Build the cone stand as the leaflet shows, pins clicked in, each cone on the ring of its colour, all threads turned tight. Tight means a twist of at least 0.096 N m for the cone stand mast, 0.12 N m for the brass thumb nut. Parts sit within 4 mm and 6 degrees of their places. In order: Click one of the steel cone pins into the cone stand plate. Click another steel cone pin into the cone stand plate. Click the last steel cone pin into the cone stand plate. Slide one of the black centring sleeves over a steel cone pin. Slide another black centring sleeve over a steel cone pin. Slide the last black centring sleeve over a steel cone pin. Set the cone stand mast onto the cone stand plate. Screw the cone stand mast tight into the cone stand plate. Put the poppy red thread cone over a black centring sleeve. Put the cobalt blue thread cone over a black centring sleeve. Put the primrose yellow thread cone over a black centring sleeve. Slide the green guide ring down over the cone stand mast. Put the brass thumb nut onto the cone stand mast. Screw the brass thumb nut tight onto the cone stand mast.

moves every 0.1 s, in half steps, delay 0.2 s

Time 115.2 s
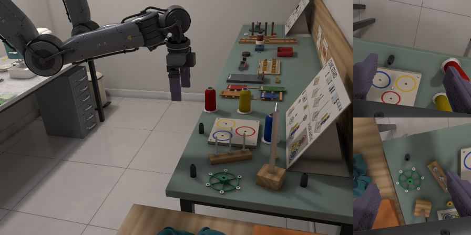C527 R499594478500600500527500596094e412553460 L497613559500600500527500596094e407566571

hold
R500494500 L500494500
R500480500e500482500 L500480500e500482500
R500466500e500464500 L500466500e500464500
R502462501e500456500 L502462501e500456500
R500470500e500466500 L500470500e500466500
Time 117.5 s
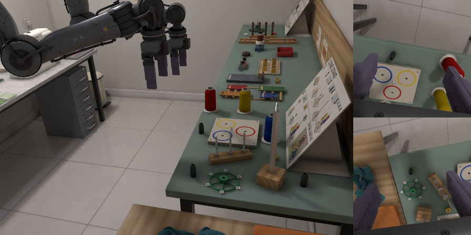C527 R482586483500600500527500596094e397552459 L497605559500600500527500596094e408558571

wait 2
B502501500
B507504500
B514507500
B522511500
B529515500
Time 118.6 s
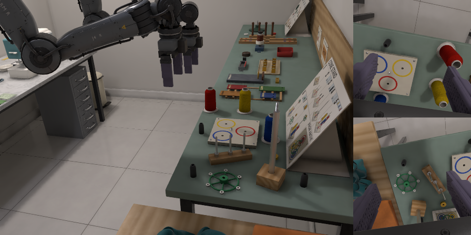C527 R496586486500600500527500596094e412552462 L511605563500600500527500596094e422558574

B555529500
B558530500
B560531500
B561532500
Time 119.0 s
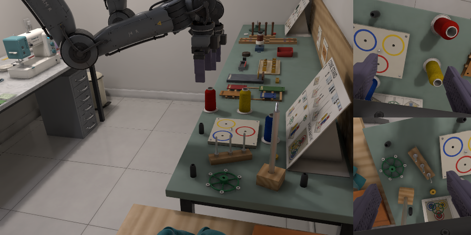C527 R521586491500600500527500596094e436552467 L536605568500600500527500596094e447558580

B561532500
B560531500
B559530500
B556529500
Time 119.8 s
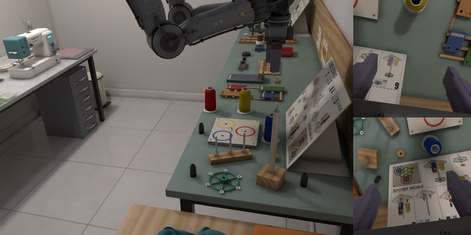C527 R579586503500600500527500596094e494552479 L594604580500600500527500596094e504558592

B531516500
B525513500
B518509500
B511505500
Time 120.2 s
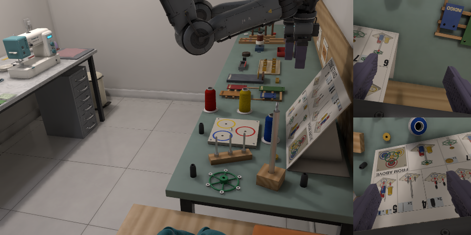C527 R598586507500600500527500596094e513552483 L613604584500600500527500596094e523558596

hold
hold
hold
hold
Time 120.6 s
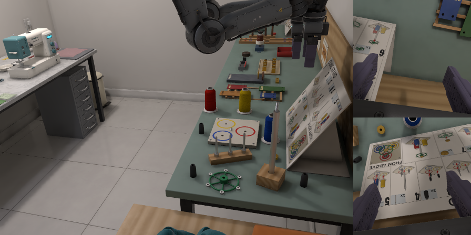C527 R604586509500600500527500596094e519552484 L619604585500600500527500596094e529558597

hold
hold
R488512497
R475526493
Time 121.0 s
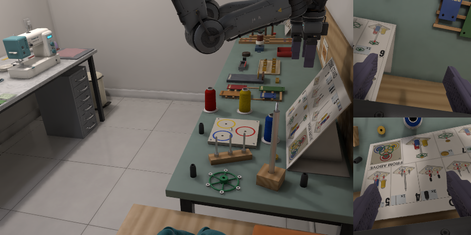C527 R603586509500600500527500596094e518552484 L618604585500600500527500596094e529558597

R454546487
R436562482
R427572480
R425574477500500500460
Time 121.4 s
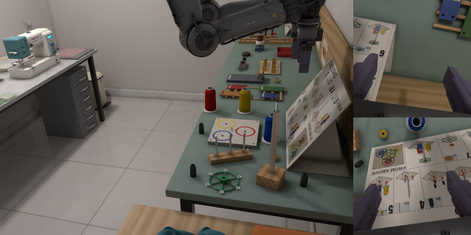C527 R598591507500600500527500596094e512554483 L619604585500600500527500596094e529558597

R425576477500500500460
R427576480500500500460
R427574480
R425574477
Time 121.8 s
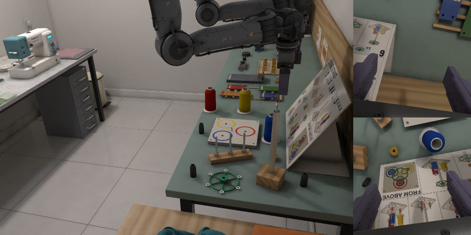C527 R581608502500600500527500596094e494558478 L619604585500600500527500596094e529558597

R425574477500500500460
R427574480500500500460
R433568481500500500471
R440558483
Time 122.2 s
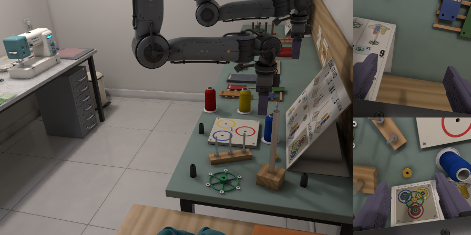C527 R565624497500600500527500596057e478557476 L619605585500600500527500596094e529558597

R458540488
R477524494
R491510495
R494504498
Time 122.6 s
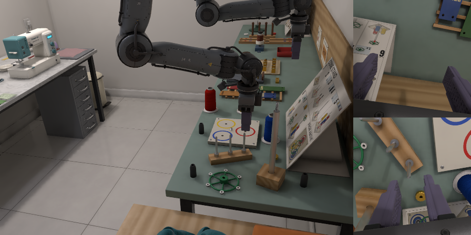C527 R552637494500600500527500596028e468555475 L618605585500600500527500596094e529558597

R498502499
hold
hold
hold
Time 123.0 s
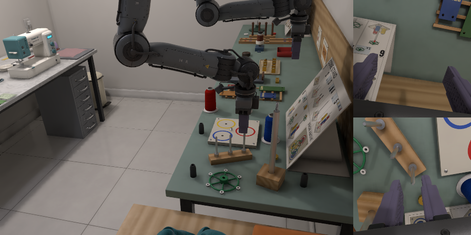C527 R550639494500600500527500596028e467555475 L619605585500600500527500596094e529558597

R504512501
R506528500
R504548499
R501566498
